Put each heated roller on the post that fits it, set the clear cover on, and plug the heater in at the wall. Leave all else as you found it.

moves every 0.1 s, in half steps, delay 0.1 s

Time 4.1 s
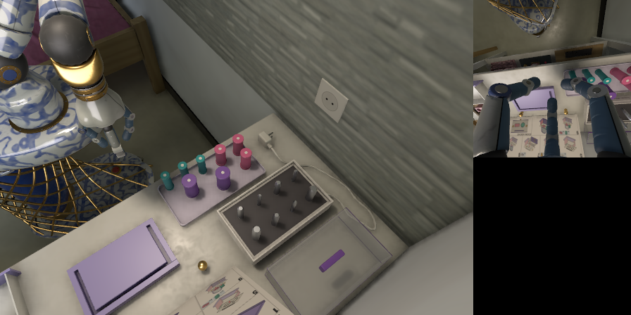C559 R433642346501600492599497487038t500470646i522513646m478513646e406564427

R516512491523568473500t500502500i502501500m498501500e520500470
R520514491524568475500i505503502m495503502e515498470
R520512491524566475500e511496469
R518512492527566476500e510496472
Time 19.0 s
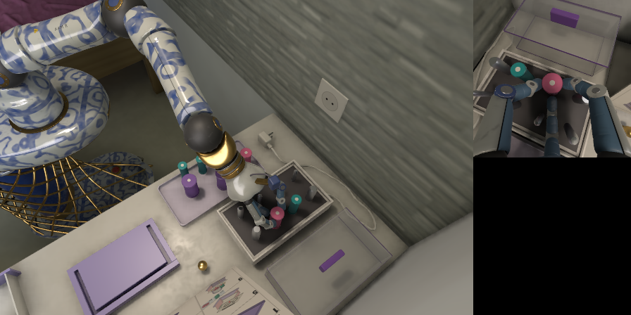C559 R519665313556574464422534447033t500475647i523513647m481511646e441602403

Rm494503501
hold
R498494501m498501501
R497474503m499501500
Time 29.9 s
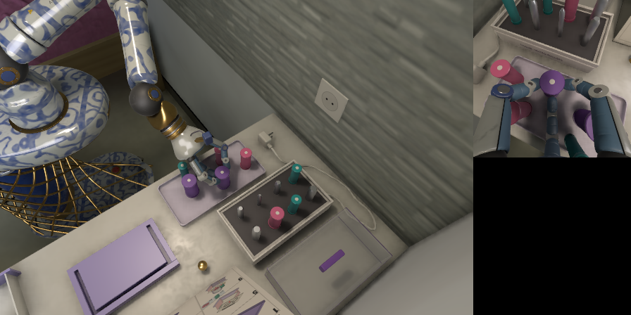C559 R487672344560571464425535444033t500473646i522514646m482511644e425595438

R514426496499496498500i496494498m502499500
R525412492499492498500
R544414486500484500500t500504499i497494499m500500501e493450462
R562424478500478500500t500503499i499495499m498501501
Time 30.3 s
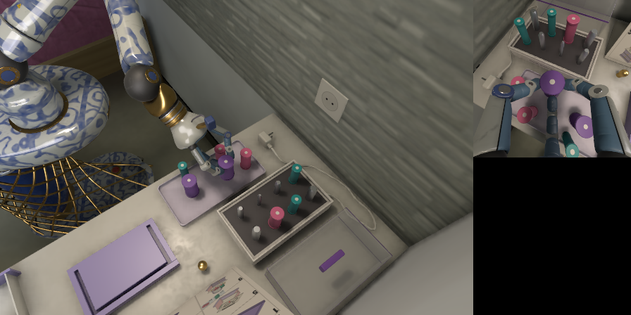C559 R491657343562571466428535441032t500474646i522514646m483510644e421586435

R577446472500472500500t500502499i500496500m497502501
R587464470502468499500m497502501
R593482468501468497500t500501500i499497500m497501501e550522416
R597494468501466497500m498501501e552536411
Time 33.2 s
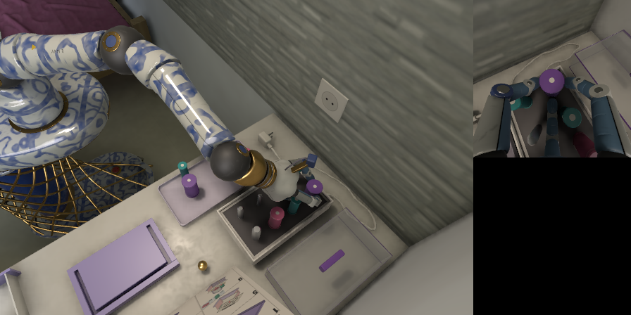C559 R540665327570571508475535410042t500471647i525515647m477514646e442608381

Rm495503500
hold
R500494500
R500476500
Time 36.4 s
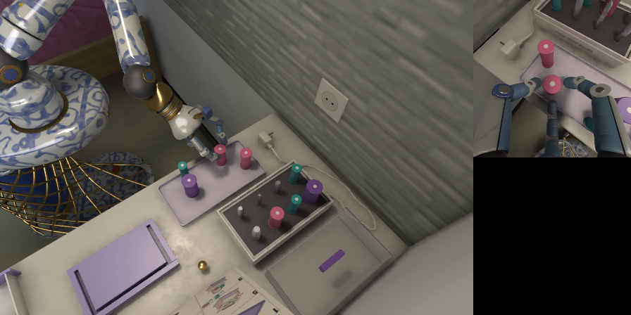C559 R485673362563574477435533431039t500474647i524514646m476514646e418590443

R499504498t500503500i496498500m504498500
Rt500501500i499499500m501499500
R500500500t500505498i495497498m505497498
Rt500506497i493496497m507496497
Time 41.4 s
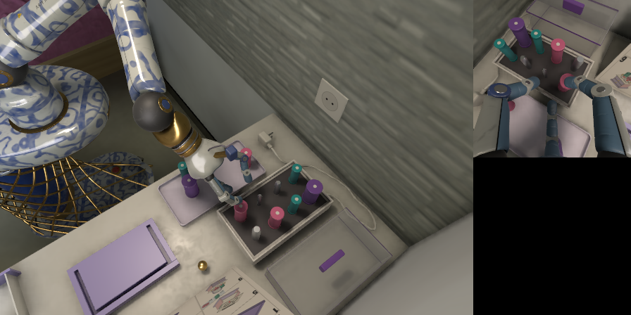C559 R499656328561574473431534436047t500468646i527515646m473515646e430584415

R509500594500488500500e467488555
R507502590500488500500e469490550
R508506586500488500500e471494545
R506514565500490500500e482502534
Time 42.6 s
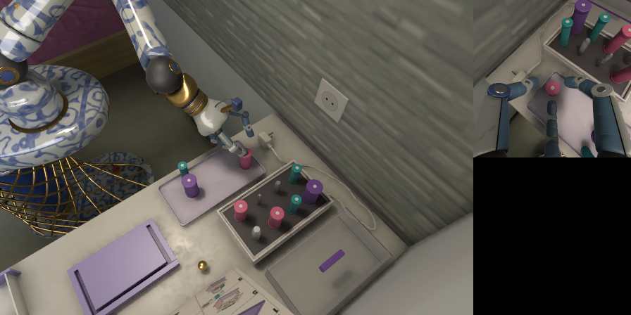C559 R502661358565574481440534427047t500468646i527516646m473515646e421583433

R498538501
R500546500
R500544500t500505500i496498500m504498500
R499536498
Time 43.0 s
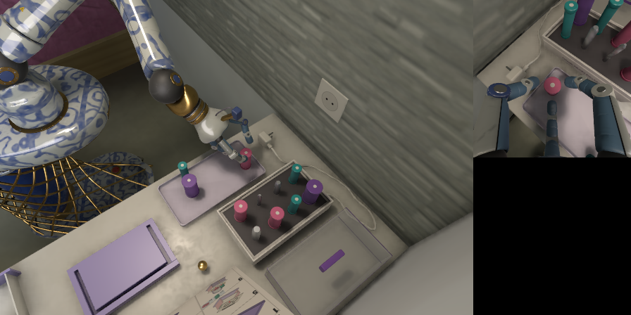C559 R502669358565574482441533427047t500468646i527515646m473515646e424587433

R498524501t500505500
Rt500504500i496498500m504498500
R500502500t500504500
Rt500501500i499499500m501500500e501506502
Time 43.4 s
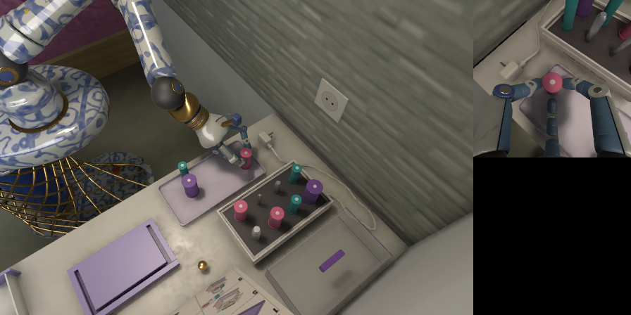C559 R502673358565574482441533427035t500475646i522513646m478513646e426591433

Rt500504498i495497498m505497498
Rt500506498i493496497m507496497
hold
Rt500504499m503498499
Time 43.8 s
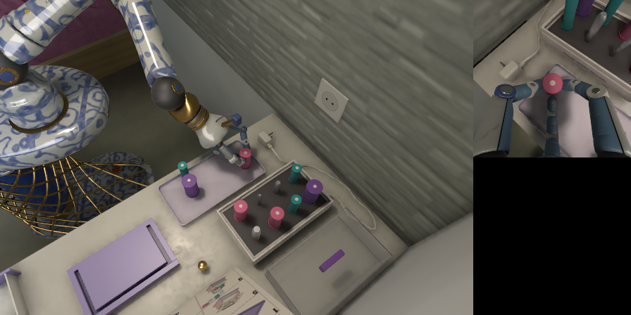C559 R502674358565574482441533426026t500478646i519513645m484509644e426591433

Ri496495498
R500486500
R500466500t500504499
R504442494e484462492
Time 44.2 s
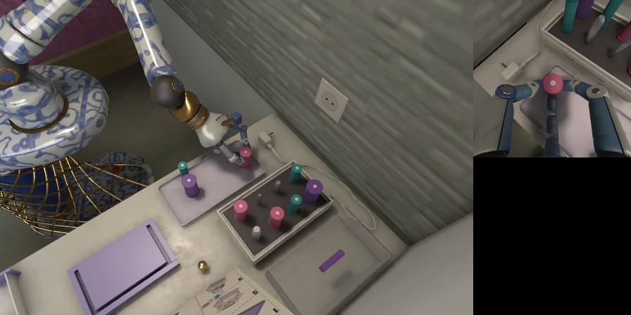C559 R502670358565574482441533427026t500478646i519513645m485509644e424589433

R510422487e481456486
R520414474501502502500e488460477
R531420461e501474465
R542436445500504500500e518490456
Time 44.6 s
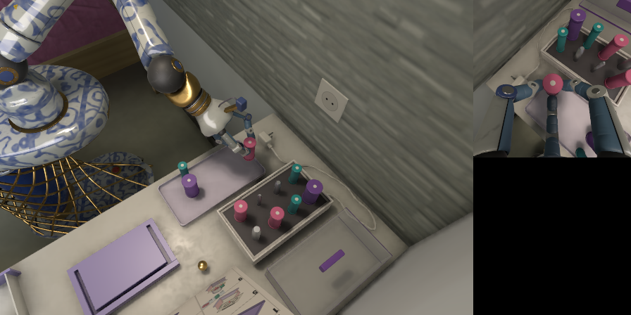C559 R505655354564575482440533427025t500478646i519513645m485509644e422582430

R551452435e532508447
R553472430499504498500i496494498
R553486430
R542500445501502497500
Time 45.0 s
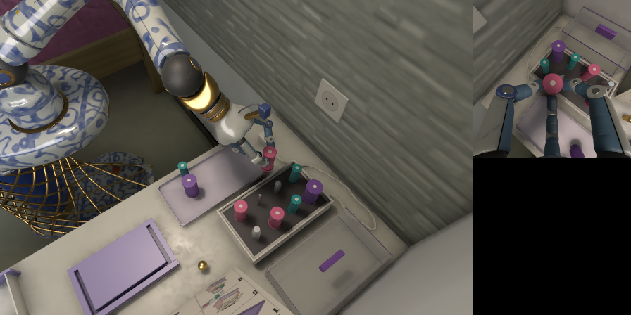C559 R517646338563575479438533429025t500478646i519512645m485509644e430584415

R528512464501502497500
R515518483
R505512496
R500506500i497493498
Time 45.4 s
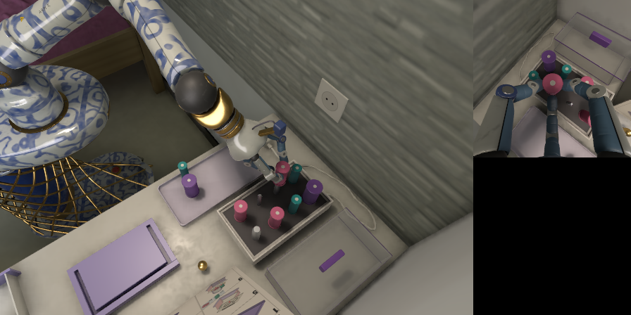C559 R521649333563574479437534430025t500478646i519512645m485509644e433587410

hold
R500502500
hold
hold
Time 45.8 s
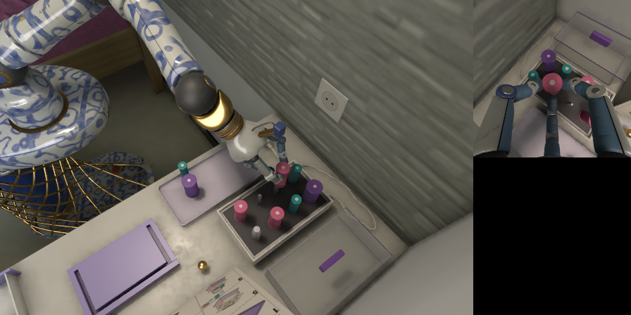C559 R521649333564574479438534429026t500478646i520511646m485509644e433587410

R500514500
R501532502e509518505
R501544502e510524504
R498550501e511522500
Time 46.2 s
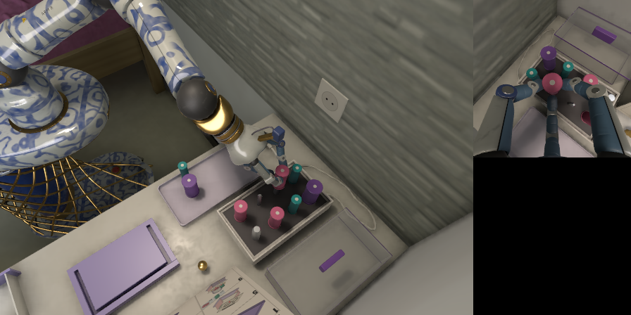C559 R521655333564574479438534429026t500478646i520511646m485509644e435591410

R497552499e510522498
R500546500t500504499i497496499e510520498
R500528500t500501500i499499500
R498510501t500499500i501500500
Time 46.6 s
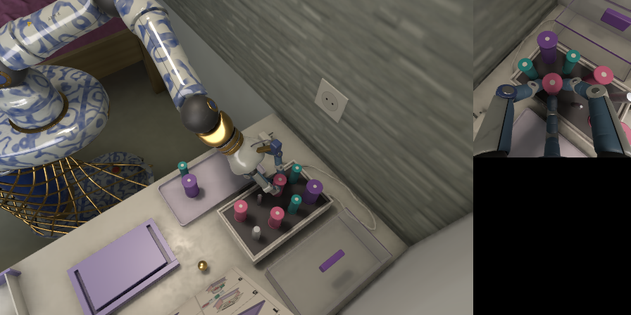C559 R521664333564574479438534429026t500478646i520512646m485509644e436594410

Rt500498500i501500500m499501500
Ri502500499m498501500
Rt500498500i502501500m497502501
Rt500496500i504502500m496502501
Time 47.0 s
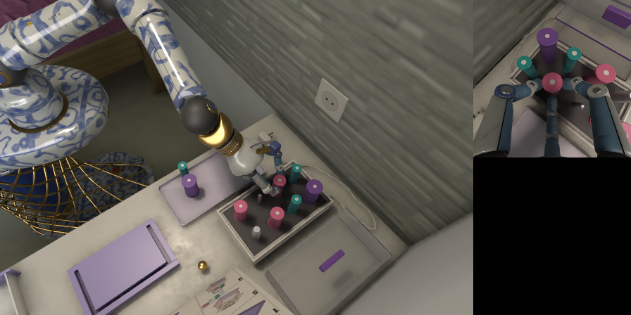C559 R521665333564574479438534429030t500475646i522513646m484510644e437595410

Ri503502500m496502500
Rt500497500i501501500m495503501
R500496500i501500501m495503502
R494480500t500499500m495503502
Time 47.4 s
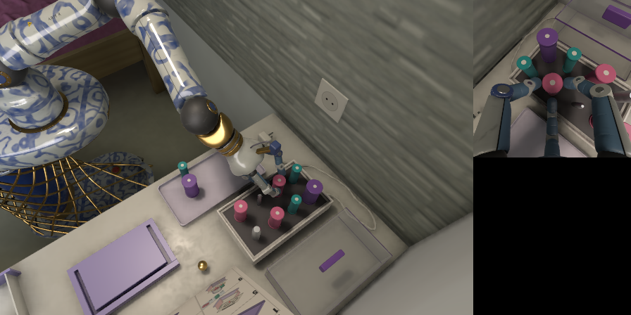C559 R521665333564574479438534429038t500471647i525514646m479512645e437595410

R481462501500502500500t500497500i503501500m495503501
R452458505500506500500t500493500i506504500m492504501
R428466509500508500500e466458538
R411482509501508502500e463460541
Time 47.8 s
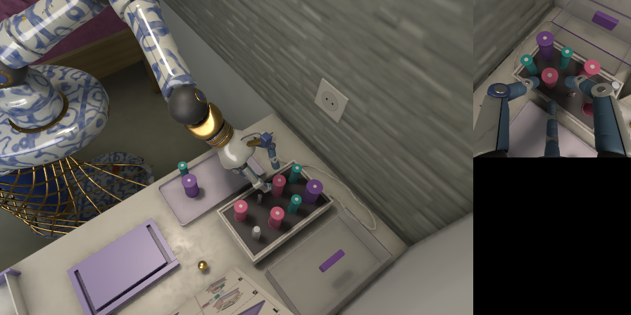C559 R511657334563574477435534432053t500465647i530517647m471517647e431586415

R404494510499508503500e462462540
R400498509499510503500m499501500e462464538
R401500511501510502500e461468536
R402500510501510502500e461470531
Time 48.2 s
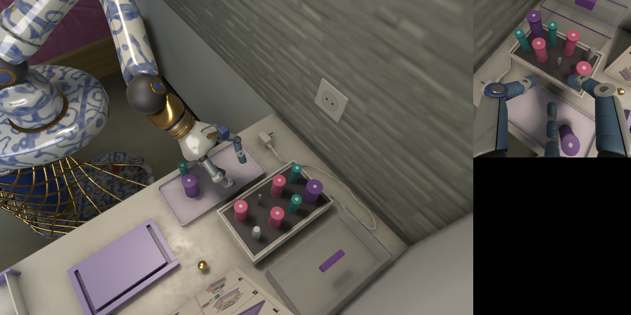C559 R490656337562574473431534436056t500464647i531518647m469518647e423579423

R402502509499510503500e462472529
R408504508499510503500e467480525
R418510506501508502500e474488522
R441520505500506500500
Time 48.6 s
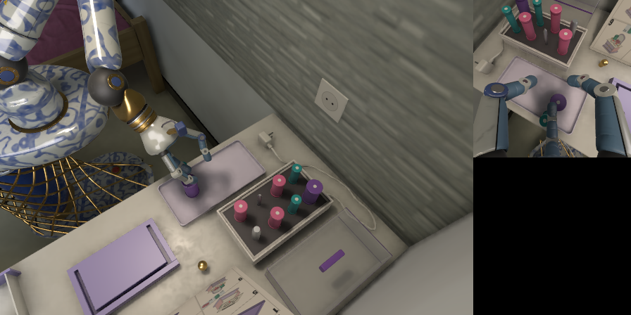C559 R472656338560574469427534441056t500464647i531518647m469518647e417574428

R467528503
R487520501
hold
hold
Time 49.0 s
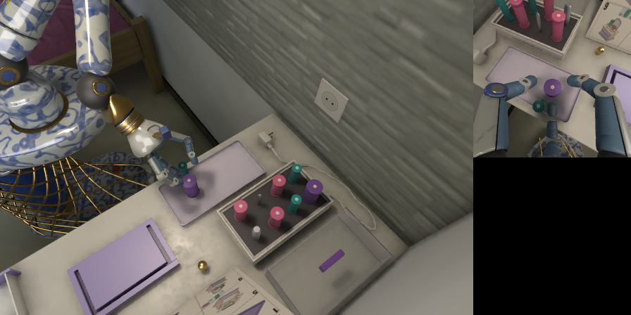C559 R466661339559574468426534442056t500464647i531518647m469518647e417576430

hold
R500516500501502502500
R499534498
R501544497
R499546498t500503500i498499500m503498500
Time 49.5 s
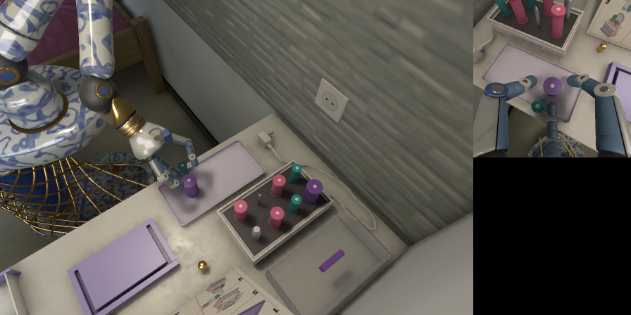C559 R466666339558575467425533443056t500464647i531518647m469518647e421580430

R498540501t500505500i496497500m505497500
R498532501t500505500i496497500
R500518500t500505500i496497500m505497500
Rt500504500i495498500m504498500
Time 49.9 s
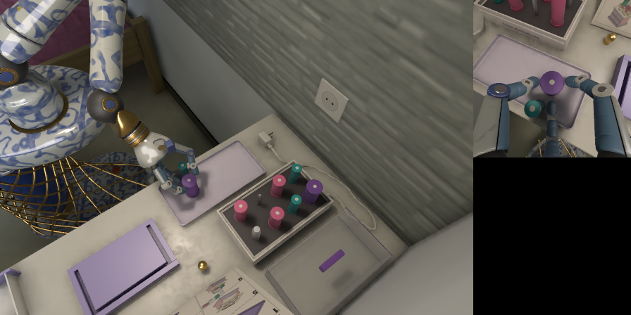C559 R466673339558574467425533443048t500469647i528516647m473516647e424585429

R500498500t500503499i496498499m504498499
Rt500506498i493496497m508496497
Ri493496497
Ri494496498
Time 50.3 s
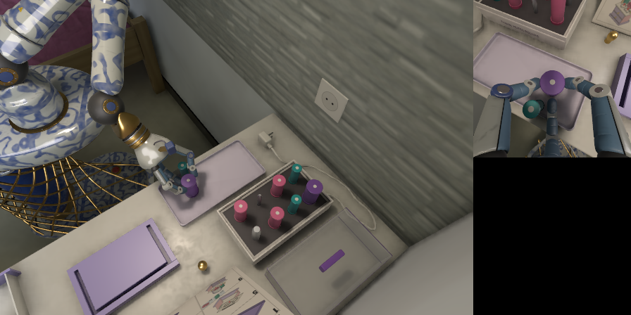C559 R466674339558575467425533443036t500473646i523514646m480512645e425586429

Ri495495499
Rt500504499m501499500
R500496500
R500478500i496494498
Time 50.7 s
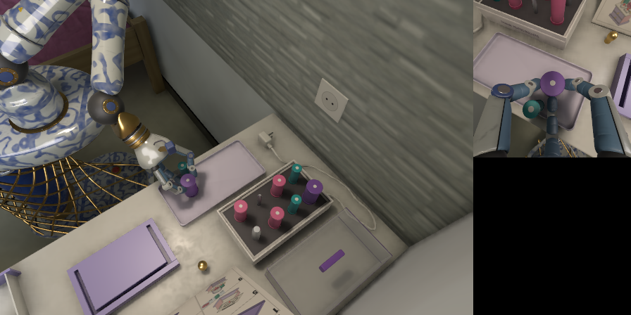C559 R466674339558574467425533443033t500474646i522515646m483510644e425586429

R503454497
R508432492500498500500t500503500i498495499m499501501e465450495
R518418486t500502500i499496499m498501501e461446490
R533416475500496500500i500496499m497502501e471450477
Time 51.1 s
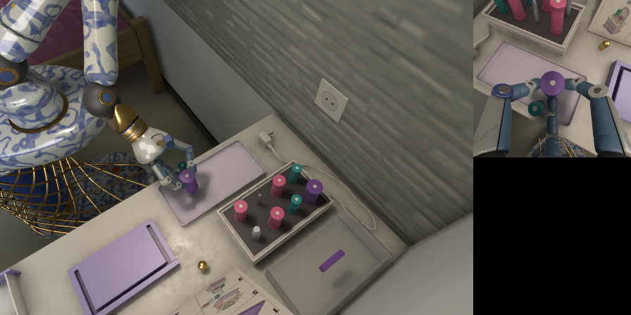C559 R467663338558575468426533442033t500473646i523514646m483510645e418575428

R545424464500496500500t500502499i500497499m497502501
R558444452500494500500t500501500
R567460444499494498500i499498500m498501501
R573478437499494498500t500502499i498498499m499500500e545522442
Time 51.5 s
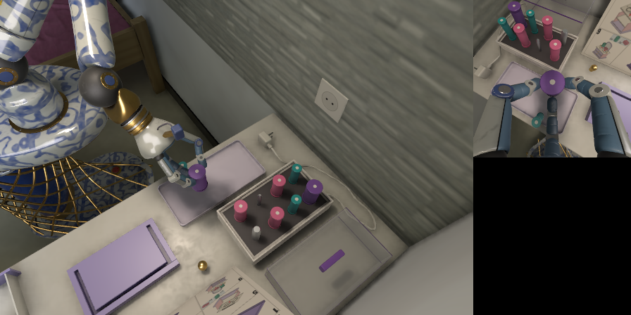C559 R476649331559575470427533440036t500473647i524514646m480512645e417571421

R574492439499492498500t500502499e552534437
R574500439499492498500i498498499e549538432
R576502438501492497500t500502499i497497499m501499500e543538428
R571502442501492497500t500505499i494495498m504498499e538540430
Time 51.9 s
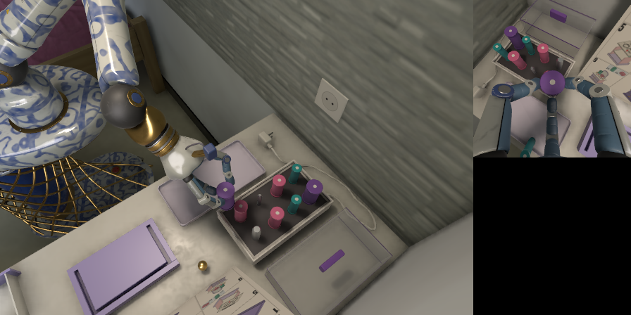C559 R494646315560575473431533436037t500473646i524514646m479512646e430579403

R561504448499494498500
R544512464499496498500i494495498m504498499
R525518481501496497500i496495499m501500500
R510516494t500503499i498496499m499501500
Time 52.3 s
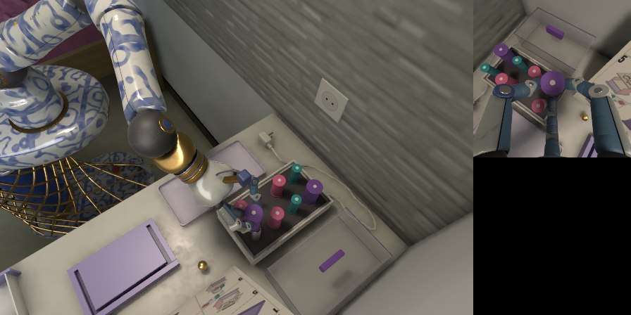C559 R505647305561575476434533433032t500474647i523514646m483510645e434585393

R504510498t500502499i499496499m497502501
R500504500
Rt500501499i499497499m497501501
R500500500t500501500
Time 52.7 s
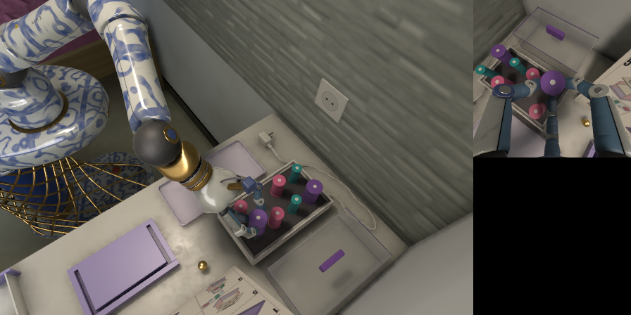C559 R506649305562575477434533432035t500474646i524514647m481511645e435586392

Ri499498500
R500502500
R500514500m499501500
R503530501
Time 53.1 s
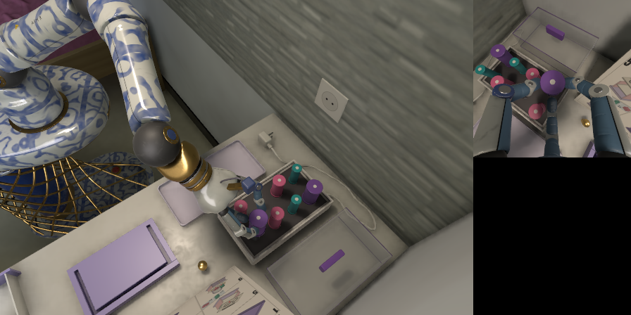C559 R506650305562575477434534432037t500473647i525514647m479512646e435586392

R503544501
R500552500e513526501
R498552501
R498546501t500501499i499499499
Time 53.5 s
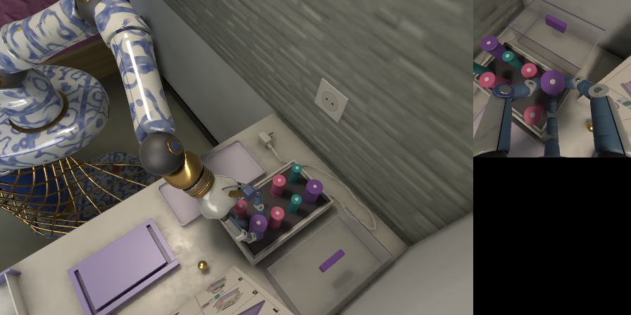C559 R507658305562575477434534432037t500473647i525514647m479512646e437590392

R499528498t500501500i499500500
R500512500t500499500i501500500
Rt500498500i501501500m499501500
Rt500498500i502501500m498501500
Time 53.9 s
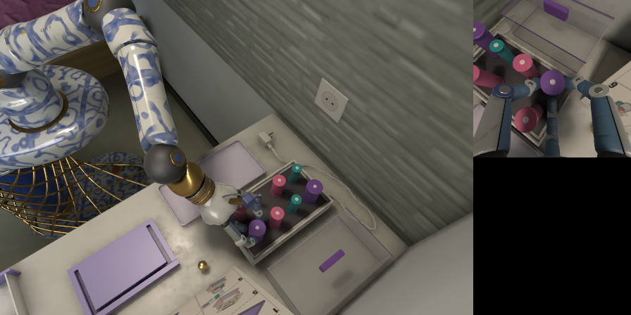C559 R506665305562575477434533432038t500473647i525515647m479512646e438593391

Rt500497500i503501500m497502500
Rt500495500i504502500m494503500
hold
Rm496502501
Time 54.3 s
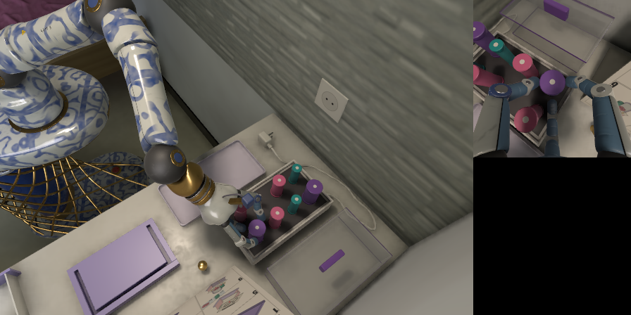C559 R506665305562575477434533432049t500467647i529517647m473515646e438593391

R500494500
R500476500
R499454503
R492432508i499500500e485470515
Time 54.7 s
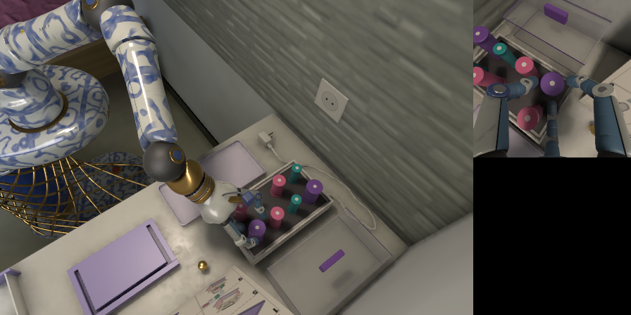C559 R506660305562574476434534432051t500467647i530517647m471516647e437590392

R483422516500498500500t500503500i497498500m503499500
R461444536499492503500t500505500i495497500m504498500
R439476556499488503500t500501499i498499499m502499499
R430494566501488502500t500505499i493496498m506496498e465454551
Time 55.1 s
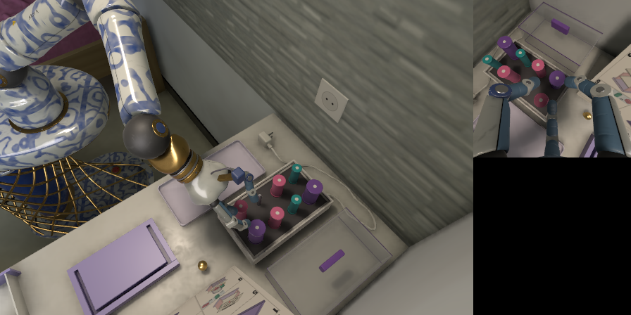C559 R498649313563575479438533429044t500470646i526515647m474515647e431580399

R429498569502488504500t500502500i498499500m501499500
R428500567502488504500t500502500i497498500m502498500
R426500568502488504500t500504499i494496498m506497498e454458541
R427502570500486504500t500500501i501501500m499501500e452462542
